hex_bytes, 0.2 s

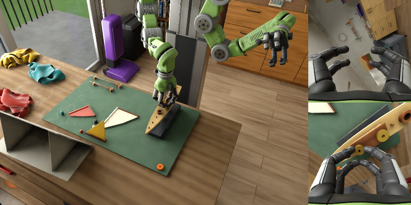R 59 777 813, 4 100 -6, 86 0 51, 17, tips 19 -16 146, 18 17 146, -18 6 142, -18 -5 142. L 444 499 780, -45 9 -89, 48 86 -15, 46, tips 18 31 131, 18 -31 131, -18 -31 131, -18 31 131. Base. Camera 935, 1 69 72, 100 -1 0

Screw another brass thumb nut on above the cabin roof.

8127A97FF85E7FBD5AFC7800800800800800800800800800800800800800800800800800800A28800800800800800800800800800800800800800800800
